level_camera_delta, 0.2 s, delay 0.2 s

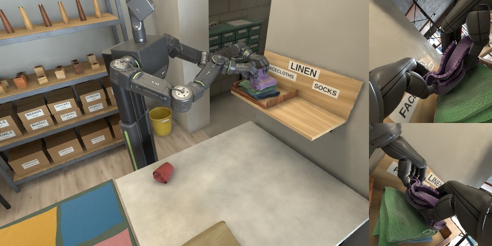R 310 497 1047, 58 81 -3, 80 -58 -15, 11, tips 15 29 104, 18 53 105, 3 52 105, -11 48 103, -23 49 92. L 373 496 1098, 35 80 -49, -47 60 64, 8, tips 13 -32 103, 18 -52 105, 3 -52 104, -11 -48 102, -23 -50 92. Base. Camera 907, -4 58 81, 100 8 0

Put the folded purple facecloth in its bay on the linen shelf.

R499503503500500500489t498509497i500494498m500497499r500499500 L498503502501500500492t501494498i500504499m500502499r500500500 B500500500
